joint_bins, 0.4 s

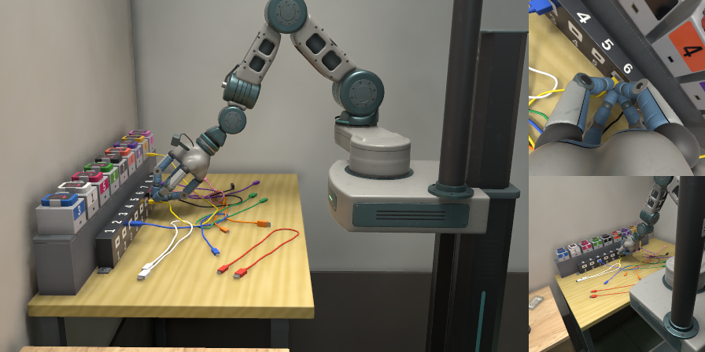R joints 77 -85 36 123 -6 -25 90, 593 -60 58, 69 19 -69, 17 -98 -11, 10, tips 0 -20 158, 8 0 157, 0 10 158, -8 0 157. Torso joints 594. Base. Camera 267 1257 479, 5 -96 -27, -100 -5 0

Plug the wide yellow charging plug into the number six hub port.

128 129 129 126 127 129 127 0 128 128 128 128 128 128 128 128 128 128 128 128 128 128 128 128
